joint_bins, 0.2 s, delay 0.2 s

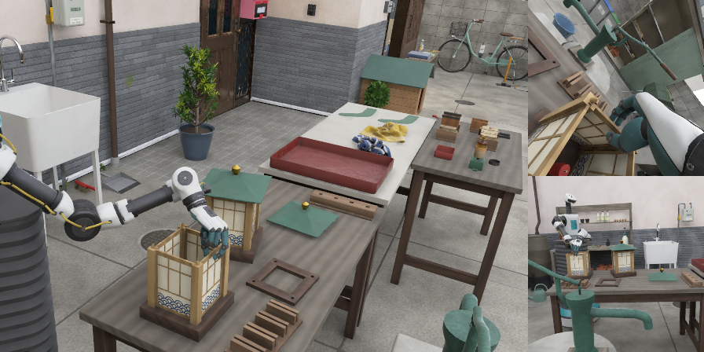R joints 40 2 69 -40 -89 38, 576 -371 974, -17 -26 -95, 63 -77 10, 18, tips 15 30 124, 24 63 125, 6 63 125, -10 38 63, -21 39 58. Torso joints 392. Base. Camera 124 -1485 1758, 43 81 -40, 89 -44 8

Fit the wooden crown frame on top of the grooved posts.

129 128 129 128 126 127 87 128 119 128 128 138 128 128 138 128 128 128 128 128 128 128 128 128 128 128
